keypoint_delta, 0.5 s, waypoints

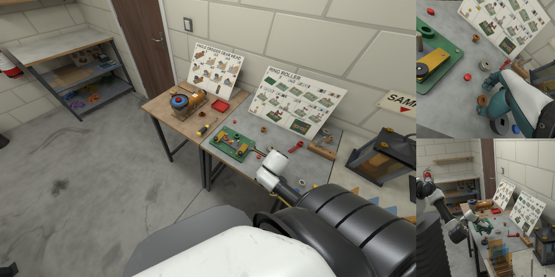R 294 661 348, 0 100 0, 63 0 78, 42, tips 15 18 124, 24 75 125, 6 76 125, -10 40 66, -21 39 60. Base. Head -22 52. Camera 701, 0 79 62, 100 0 0

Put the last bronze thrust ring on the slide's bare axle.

R510508489498501497503500505t500500500m500501500r500500500l500500499 B500500500
